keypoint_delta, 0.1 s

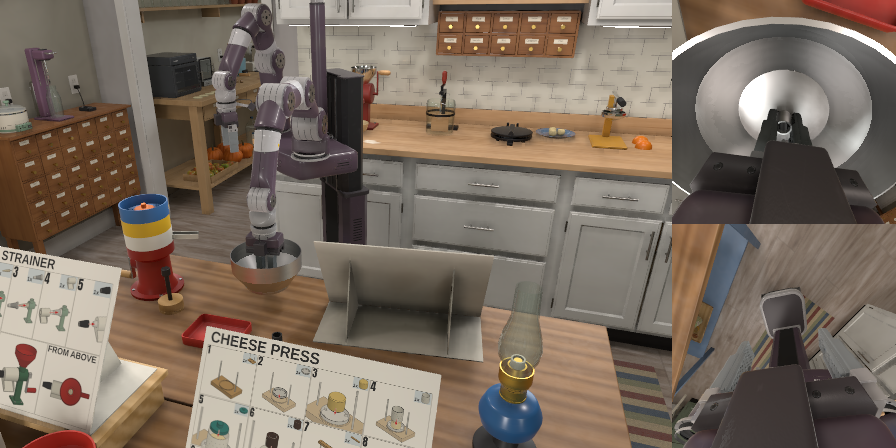R -382 485 1808, 0 100 0, -42 0 91, 94. L -203 716 1283, 0 100 0, -97 0 23, 21. Base. Camera 1588, -1 40 91, 100 1 0

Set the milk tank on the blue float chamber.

R500500500 L473456514522500496481500503
